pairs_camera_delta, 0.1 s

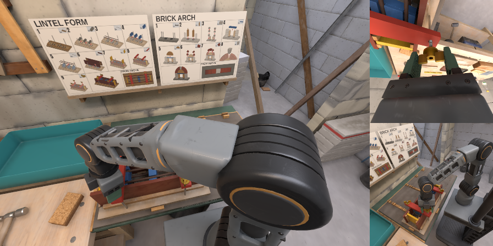R -226 199 455, -15 80 58, 67 51 -54, 51. Base. Head -12 44. Camera 677, 0 -72 -69

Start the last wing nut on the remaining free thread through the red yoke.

position x=+0 y=+7 z=+6 rotation rx=+0.0 ry=+0.0 rz=+0.0 grip=-10
